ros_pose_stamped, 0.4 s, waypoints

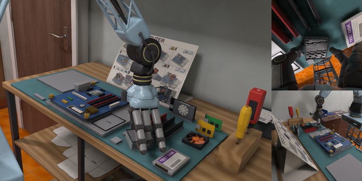R 560 -23 43, -3 -10 -99, -32 -94 10, 88, tips 0 -57 176, 30 122 159, 0 54 178, -30 124 157. Base. Camera 79 -598 514, 57 72 -39, 80 -59 8
pose: {position: {x: 0.5600, y: -0.0231, z: 0.0428}, orientation: {x: 0.985, y: -0.163, z: -0.007, w: 0.051}}
gripper: {position: 0.0876}
thumb: {thumb_x: 0.0000, thumb_y: -0.0571, thumb_z: 0.1760}
index: {index_x: 0.0303, index_y: 0.1224, index_z: 0.1591}
middle: {middle_x: 0.0000, middle_y: 0.0538, middle_z: 0.1781}
ring: {ring_x: -0.0303, ring_y: 0.1245, ring_z: 0.1568}
base: {forward: 0.0000, left: 0.0000, turn_left: 0.000}

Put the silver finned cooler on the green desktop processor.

pose: {position: {x: 0.5600, y: -0.0231, z: 0.0428}, orientation: {x: 0.985, y: -0.164, z: -0.007, w: 0.051}}
gripper: {position: 0.0740}
thumb: {thumb_x: 0.0000, thumb_y: -0.0503, thumb_z: 0.1760}
index: {index_x: 0.0303, index_y: 0.1247, index_z: 0.1569}
middle: {middle_x: 0.0000, middle_y: 0.0454, middle_z: 0.1781}
ring: {ring_x: -0.0303, ring_y: 0.1253, ring_z: 0.1569}
